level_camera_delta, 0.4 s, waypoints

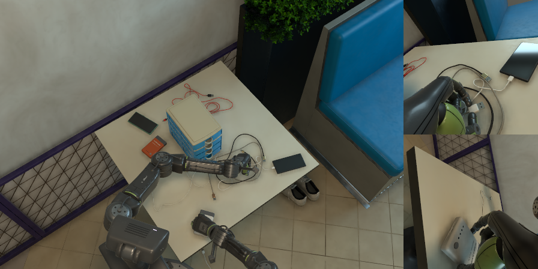R -33 1793 588, 13 86 49, -95 -3 32, 40, tips 14 9 124, 15 83 125, 6 45 62, -10 43 56, -22 42 51. L 181 1790 853, 29 96 -6, -23 1 -97, 4, tips 18 -33 106, 19 -59 109, 6 -44 64, -10 -41 57, -21 -40 52. Base. Camera 1812, -2 86 50, 100 2 0

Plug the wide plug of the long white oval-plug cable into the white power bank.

R499505498499500500485t504536493i504464492m500499501r500500500l501499501 L500491479515523504496t500497499i501505498m500499501r499499501l500499501 B500500500
